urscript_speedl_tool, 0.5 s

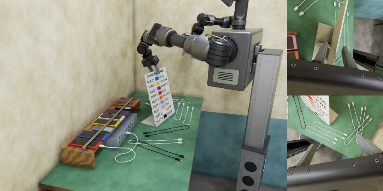R 332 309 1820, -35 93 -14, -37 0 93, 110. L 86 395 1638, 43 87 23, 82 -27 -50, 39. Base. Camera 732, 0 33 94, 100 0 0

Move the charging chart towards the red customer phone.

speedl(in_tool([0.000, 0.000, 0.000, 0.00, 0.00, 0.00]), a=5) # right
rq_move(0) # right
speedl(in_tool([0.000, -0.001, -0.001, 0.00, 0.00, 0.00]), a=5) # left
rq_move(255) # left
set_base([0.000, 0.000, 0.000])
